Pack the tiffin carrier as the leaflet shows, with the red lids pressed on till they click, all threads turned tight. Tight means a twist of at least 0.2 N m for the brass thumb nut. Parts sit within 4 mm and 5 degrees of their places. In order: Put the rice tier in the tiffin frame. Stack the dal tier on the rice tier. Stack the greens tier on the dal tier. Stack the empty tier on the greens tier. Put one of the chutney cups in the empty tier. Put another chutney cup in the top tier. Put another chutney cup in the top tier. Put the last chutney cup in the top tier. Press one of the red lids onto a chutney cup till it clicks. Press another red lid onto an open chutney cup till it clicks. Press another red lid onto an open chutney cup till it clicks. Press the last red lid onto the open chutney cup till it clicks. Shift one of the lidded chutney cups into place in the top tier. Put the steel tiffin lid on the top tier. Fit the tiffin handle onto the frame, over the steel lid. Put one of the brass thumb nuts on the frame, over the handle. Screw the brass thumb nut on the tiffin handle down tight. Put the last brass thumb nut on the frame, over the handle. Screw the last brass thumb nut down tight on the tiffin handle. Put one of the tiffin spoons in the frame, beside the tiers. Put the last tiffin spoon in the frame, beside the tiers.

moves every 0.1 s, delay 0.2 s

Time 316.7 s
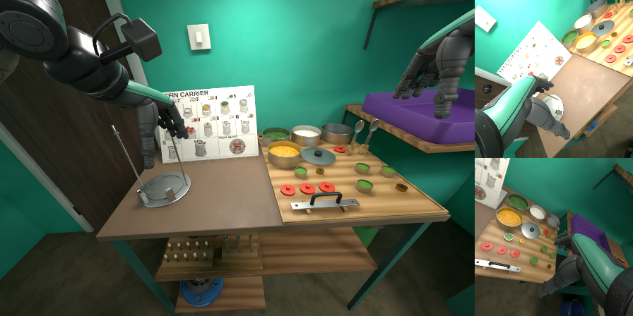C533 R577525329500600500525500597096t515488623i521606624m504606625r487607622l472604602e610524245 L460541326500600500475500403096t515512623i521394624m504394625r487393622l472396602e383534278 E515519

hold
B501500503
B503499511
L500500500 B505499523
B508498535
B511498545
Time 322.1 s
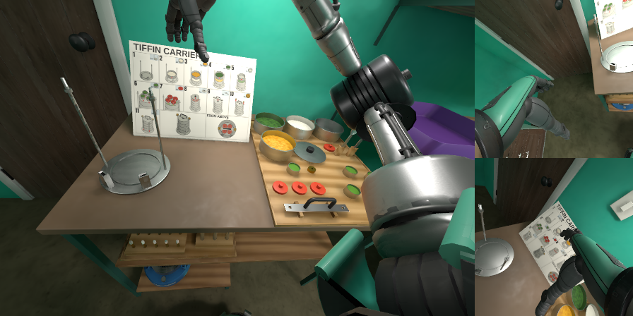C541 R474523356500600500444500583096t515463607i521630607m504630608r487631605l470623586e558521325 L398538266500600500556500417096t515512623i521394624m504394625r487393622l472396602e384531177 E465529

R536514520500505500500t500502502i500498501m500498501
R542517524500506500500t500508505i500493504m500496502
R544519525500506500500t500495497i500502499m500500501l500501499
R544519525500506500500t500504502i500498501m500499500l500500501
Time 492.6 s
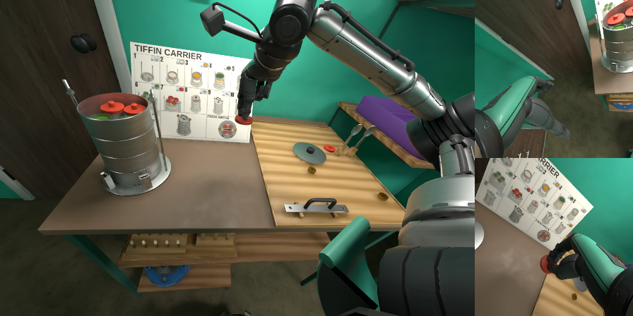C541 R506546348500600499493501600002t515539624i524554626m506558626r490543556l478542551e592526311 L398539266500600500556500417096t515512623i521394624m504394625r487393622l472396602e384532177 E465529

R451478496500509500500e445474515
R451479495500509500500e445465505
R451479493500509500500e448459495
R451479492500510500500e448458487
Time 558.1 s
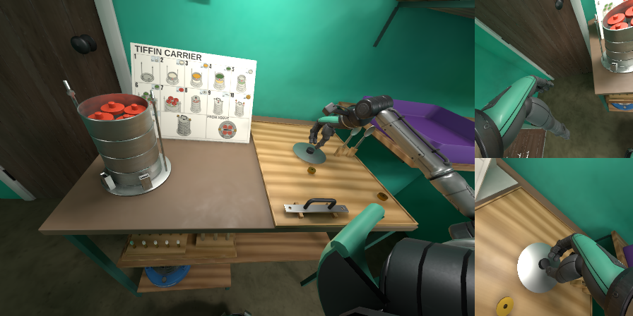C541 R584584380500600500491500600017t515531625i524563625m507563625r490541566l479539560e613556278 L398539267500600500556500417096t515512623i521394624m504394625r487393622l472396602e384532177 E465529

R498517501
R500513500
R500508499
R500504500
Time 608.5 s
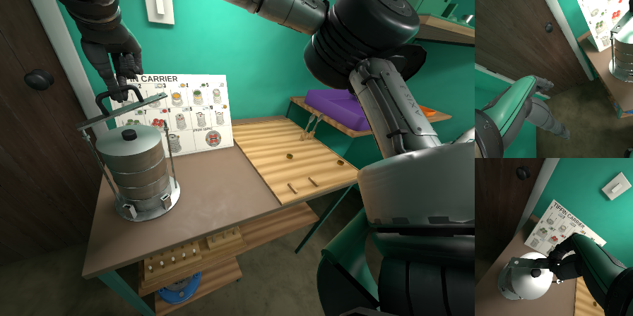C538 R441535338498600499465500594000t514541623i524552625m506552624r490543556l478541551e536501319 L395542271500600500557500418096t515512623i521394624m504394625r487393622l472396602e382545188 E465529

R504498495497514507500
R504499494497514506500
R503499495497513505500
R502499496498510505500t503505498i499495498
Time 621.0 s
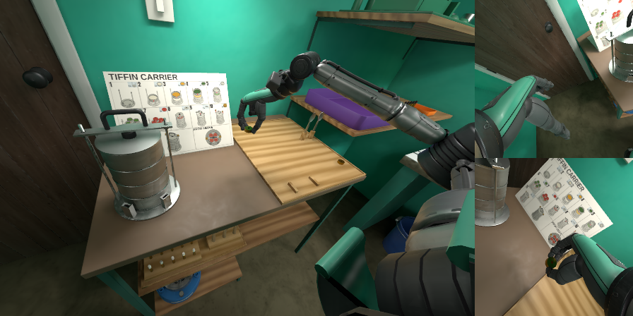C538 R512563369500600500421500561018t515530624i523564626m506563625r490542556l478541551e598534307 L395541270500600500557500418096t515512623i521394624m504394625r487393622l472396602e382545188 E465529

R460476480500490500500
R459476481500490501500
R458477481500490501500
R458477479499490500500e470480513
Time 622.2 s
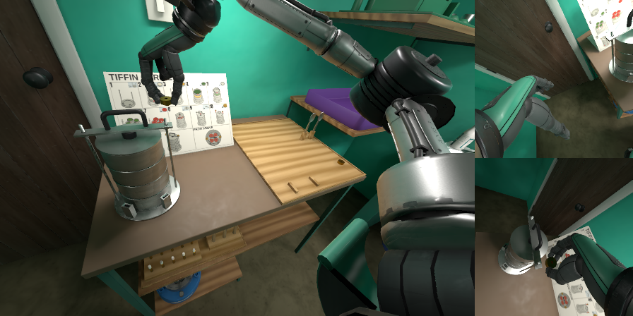C538 R461538344501600500402501522018t515530624i523564626m506563625r490542556l478541551e563515324 L395541270500600500557500418096t515512623i521394624m504394625r487393622l472396602e382544188 E465529

R501501500
hold
hold
hold
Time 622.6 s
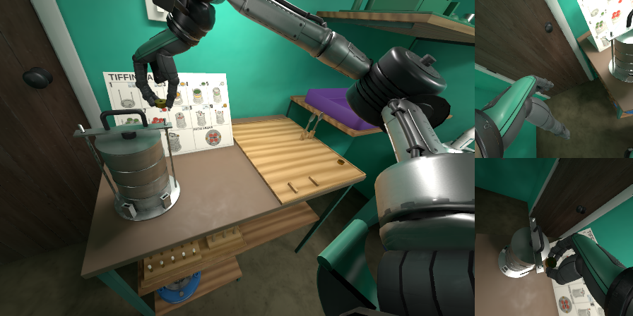C538 R460539344500600500402500522018t515530624i523564626m506563625r490542556l478541551e563516324 L395541270500600500557500418096t515512623i521394624m504394625r487393622l472396602e382544188 E465529

R502504497
R504509495e507500498
R503511496
R501510499
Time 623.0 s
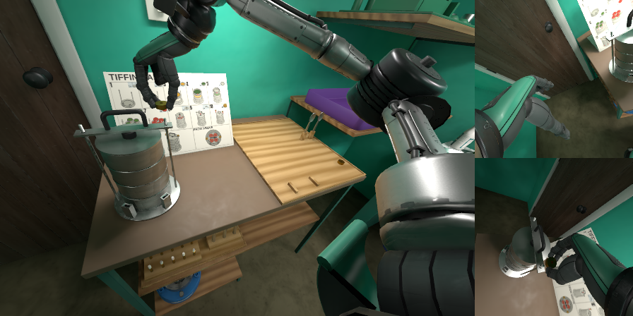C538 R461541343500600500402500522018t515530624i523564626m506563625r490542556l478541551e564516324 L395541270500600500557500418096t515512623i521394624m504394625r487393622l472396602e382544188 E465529

R500508500
R500506500
R501505500
R501505499
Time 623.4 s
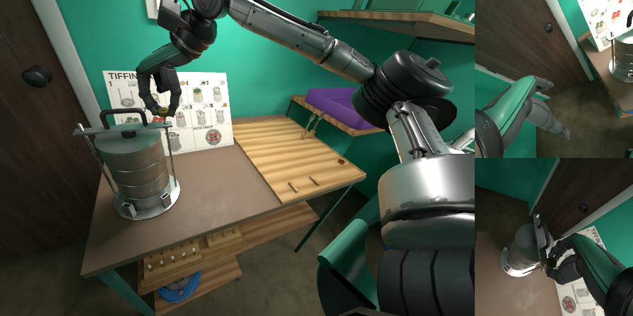C538 R461544343500600500402500522018t515530624i523564626m506563625r490542556l478541551e565517323 L395541270500600500557500418096t515512623i521394624m504394625r487393622l472396602e382544188 E465529

R500505499
R500505500
R500504500
R500503500
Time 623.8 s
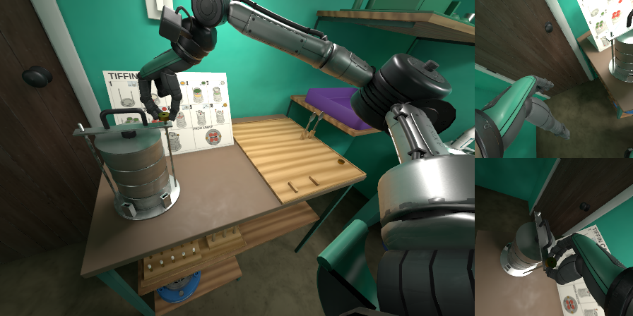C538 R461547343500600500402500522018t515530624i523564626m506563625r490542556l478541551e566518324 L395541270500600500557500418096t515512623i521394624m504394625r487393622l472396602e382544188 E465529

hold
hold
R501499499500505500500t503517495i499490496m499492497r500501500
R501499499500514500500t503518495i499489496
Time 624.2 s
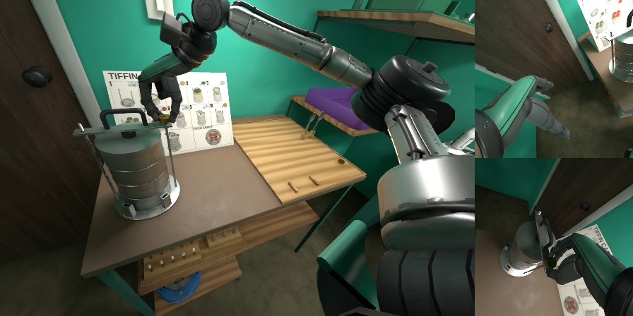C538 R461548343500600500402500522018t515530624i523564626m506563625r490542556l478541551e566518324 L395541270500600500557500418096t515512623i521394624m504394625r487393622l472396602e382544188 E465529

R501499498500530499500
R501498497500545499500e493481496
R501499497500553499500
R501499497500555499500e471473496
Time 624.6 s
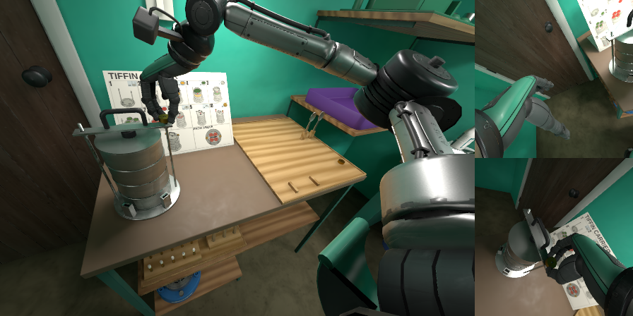C538 R461548342500600500414500551018t515530624i524564625m506563625r490543556l478541551e566516323 L395541270500600500557500418096t515512623i521394624m504394625r487393622l472396602e382544188 E465529

R500499497500556499500
R500499498500556499500
R500499498500556498500e449480492
R500500498500556498500e447479487
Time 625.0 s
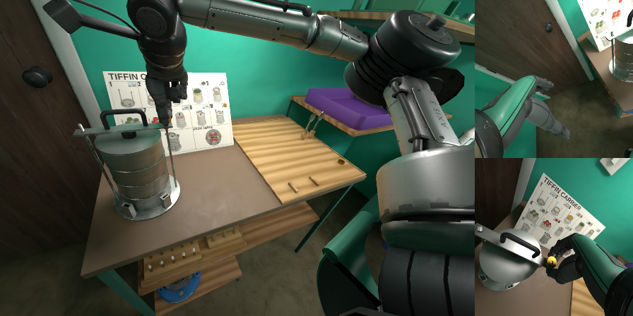C538 R461548342499600499478501598018t515531624i524564625m506563625r490543556l478541551e555506322 L395541270500600500557500418096t515512623i521394624m504394625r487393622l472396602e382544188 E465529

R500500498500556498500e447474478
R500499498500554498500e450476474
R500499498501536499500
hold
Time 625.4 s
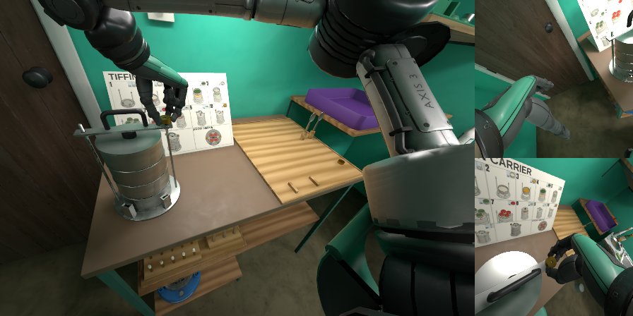C538 R461548342499600499557501582017t516530624i525564625m506562625r490543556l478541551e534497316 L395541270500600500557500418096t515512623i521394624m504394625r487393622l472396602e382544188 E465529

R501499499500502500500
hold
Rt501514496i498491497m500494497
R500499499499495500500t500505499i499496499m500498499
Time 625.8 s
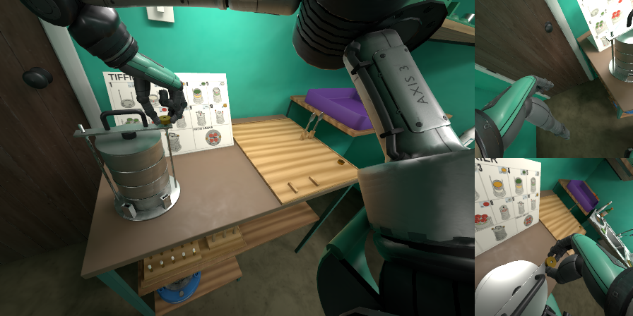C538 R461548342500600500574500567017t516530624i525564625m506562625r490543556l478541551e526495312 L395541270500600500557500418096t515512623i521394624m504394625r487393622l472396602e382544188 E465529

R501500499499487500500t500499500i500501500m500501500e510496500
R501500499500471501500i500501500m500501500
R501499500500454501500t499498500i500501500m500502500
R500499500500446501500t499498500i500501500m500503500e549502509
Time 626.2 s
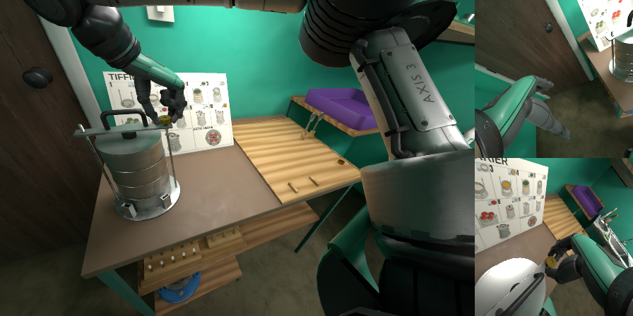C538 R461548342500600500564500577020t516529624i525566626m506563625r490543556l478541551e528494312 L395541270500600500557500418096t515512623i521394624m504394625r487393622l472396602e382544188 E465529

R500499500500444501500t500496500i500503500m500504500
R500499500500444501500m500504500e551517510
R501499500500444501500m500502500
R501499500500444501500t500499500i500500499e542527508
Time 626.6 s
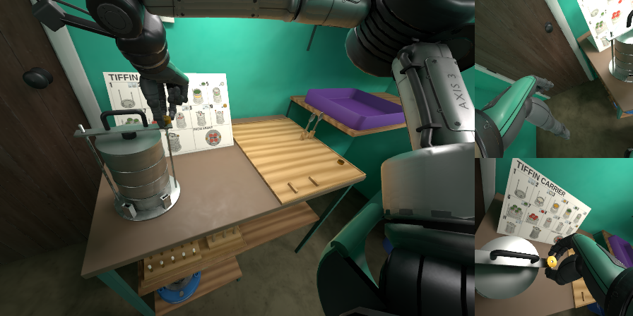C538 R461548342500600500489500599026t516526624i525569626m506567625r490543556l478541551e547495316 L395541270500600500557500418096t515512623i521394624m504394625r487393622l472396602e382544188 E465529

R501500501499445501500i500499500m500499500
R500499502499446501500m500500499r500499502l500499501
R500499502499449502500m501500500l500500502
R500499502500464502500l500499501
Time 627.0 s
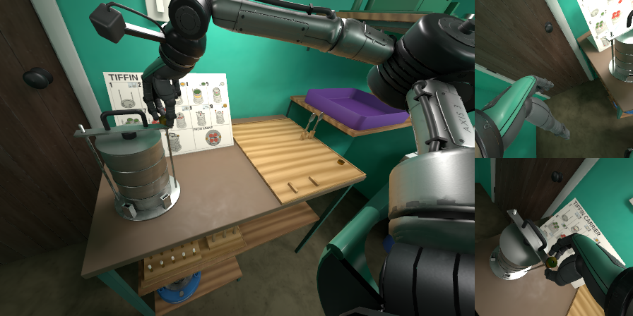C538 R461548342501600500420501560029t516525624i525569625m505568625r490543556l478541551e564506320 L395541270500600500557500418096t515512623i521394624m504394625r487393622l472396602e382544188 E465529

R500500501500485501500t499500500i499500500r500499504l500500503
R500500500r500499504l500500503
Rl500500504
Rr500500502
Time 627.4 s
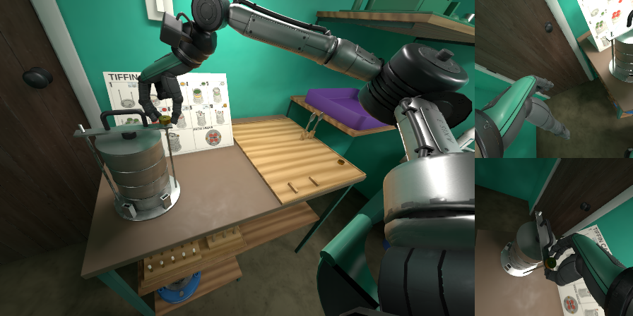C538 R461547342500600500402500522029t515525624i524569626m506568625r490541561l478541554e566514322 L395541270500600500557500418096t515512623i521394624m504394625r487393622l472396602e382544188 E465529

Rr500500502
Rl500500502
R501501500r500500502
Rr500499503l501499502
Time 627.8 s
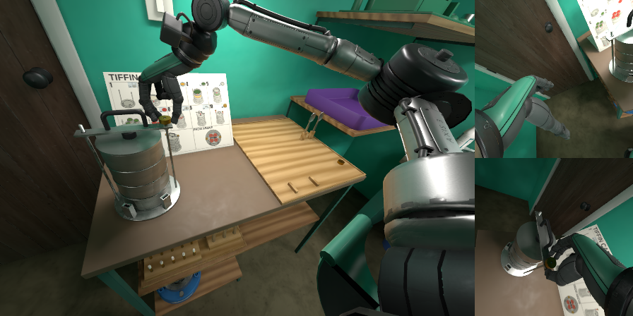C538 R461548343500600500402500522029t515525624i524569626m506568625r490541563l478540557e566514322 L395541270500600500557500418096t515512623i521394624m504394625r487393622l472396602e382544188 E465529

hold
Rl501499501
hold
Rt500504500i500494500m500496500
R500499499500501500500t500505500i500493500m500495500
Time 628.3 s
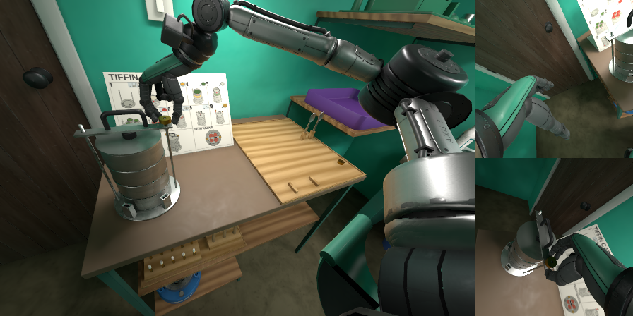C538 R461548343500600500402500522029t515525624i524569626m506568625r490540566l479539559e567514322 L395541270500600500557500418096t515512623i521394624m504394625r487393622l472396602e382544188 E465529

R500500499500503500500t500505500i500493500m500495500
R500500499500507500500t500505500i500498499m500499500
R501500499500515500500t500502499i499496499m500498499
R501500499500531499500t501509497i499493498m500495498r500501498l500500499
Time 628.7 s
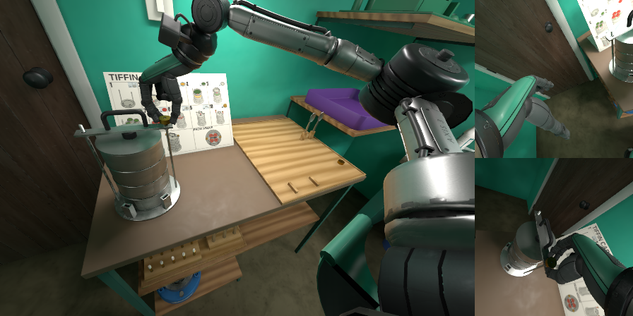C538 R461548342500600500404500527021t515529625i524564626m507565626r490540566l479539559e567514322 L395541270500600500557500418096t515512623i521394624m504394625r487393622l472396602e382544188 E465529

R501500499500546499500t502515495i498490497m499491496r500500497l500500497e490477493
R501501499500554499500t502517495i498489497m499489496l501500497
R501500499500556499500r500500497
R501500499500556499500r500500497l501501498e458471492
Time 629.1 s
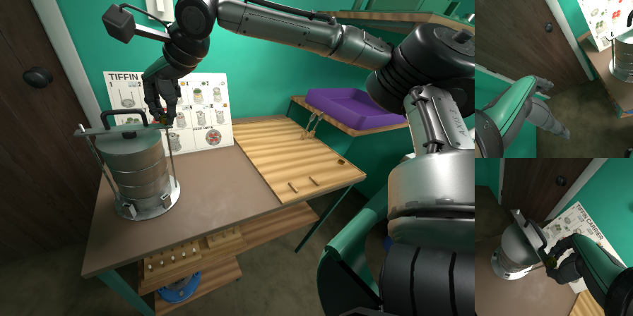C538 R461548342500600499428500570018t515531624i524563626m506565625r491540564l479539558e565508320 L395541270500600500557500418096t515512623i521394624m504394625r487393622l472396602e382544188 E465529

R501501499500556498500l500500498
R501501499500557498500r500500497l500500498
R501501499500557498500l500500498e446489489
R501501499500556498500r499500497l500501498
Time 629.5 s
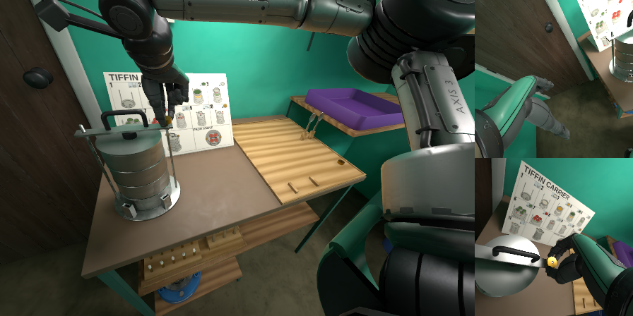C538 R461548342499600499514501599018t516531624i524563626m506565625r491540561l479540555e544496317 L395541270500600500557500418096t515512623i521394624m504394625r487393622l472396602e382544188 E465529

R501501498500551498500e454494485
R501500498500531499500t500516495r500501498l500501498
hold
hold
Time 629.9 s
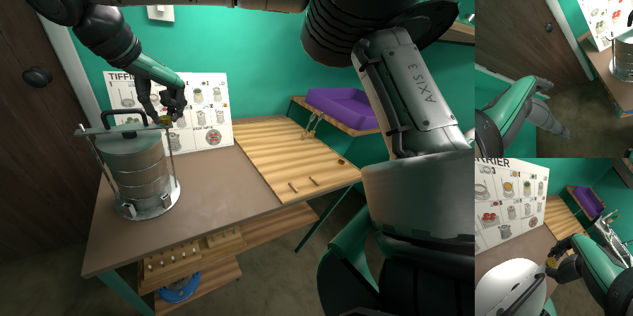C538 R461548342499600501571500570018t516531624i524563626m506564625r490540558l479540553e529494312 L395541270500600500557500418096t515512623i521394624m504394625r487393622l472396602e382544188 E465529

R502500498499500499500r499501499l500501499
hold
hold
R501499499500500500500r500502499
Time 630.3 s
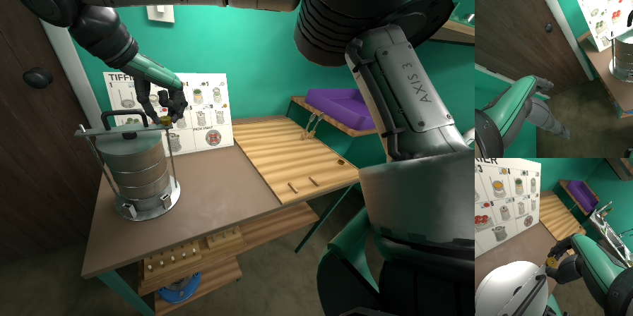C538 R461548342500600501574500567018t516531624i524563626m506564625r490541557l478541551e526494311 L395541270500600500557500418096t515512623i521394624m504394625r487393622l472396602e382544188 E465529

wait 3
R501499499500500500500
hold
hold
Rt499517495m500492497
